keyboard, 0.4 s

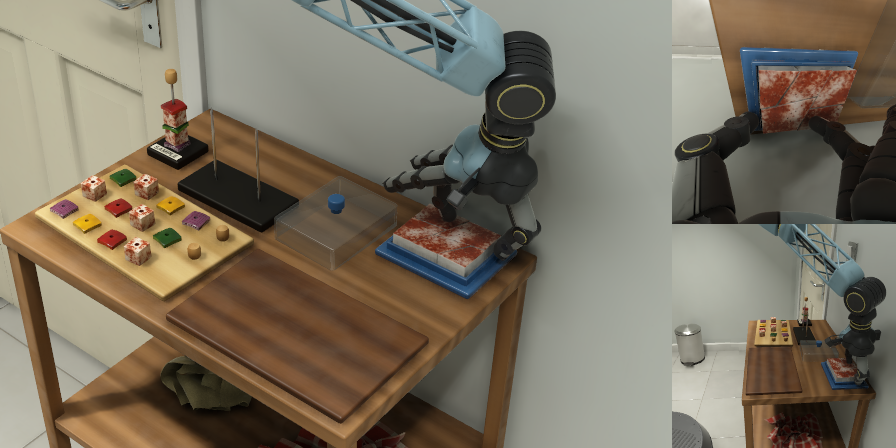R 197 914 1215, -8 97 24, -76 -21 61, 67, tips 0 -46 176, 30 125 157, 0 44 178, -30 124 158. Camera 967, 0 60 80, 100 -1 0

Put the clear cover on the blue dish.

> a28 r34 s18 k3 q9 j1 x25 thumb 0 15 0 middle 0 -15 0
